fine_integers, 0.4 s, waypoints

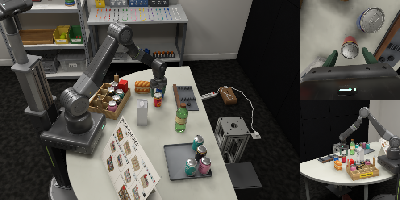R 436 423 108, -1 0 -100, 79 62 0, 75. Base. Camera 649 -879 1184, -15 74 -65, 98 22 2
43571,42329,10795,-13715,-28207,21,7506,0,0,0

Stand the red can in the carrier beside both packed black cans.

43573,42335,8411,-13655,-28290,28,5006,2,-8,-1
